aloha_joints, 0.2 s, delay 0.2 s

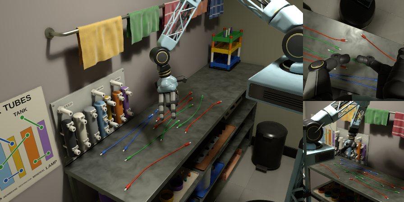R joints 9 56 40 112 -46 49 -54, 548 200 182, -25 -11 -96, -42 91 0, 16, tips 0 -21 158, 30 125 157, 0 18 160, -30 125 157. Torso joints 753. Base. Camera -221 1161 867, 62 -64 -46, -73 -68 -4
[0.149, 0.975, 0.692, 1.951, -0.806, 0.847, -0.936, 0.10, 0.000, -0.021, 0.158, 0.030, 0.125, 0.157, 0.000, 0.018, 0.160, -0.030, 0.125, 0.157, 0.753, 0.000, 0.000, 0.000]

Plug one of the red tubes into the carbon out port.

[0.095, 1.069, 0.891, 1.921, -1.035, 0.933, -0.638, 0.10, 0.000, -0.021, 0.158, 0.030, 0.125, 0.157, 0.000, 0.018, 0.160, -0.030, 0.125, 0.157, 0.751, 0.000, 0.000, 0.000]
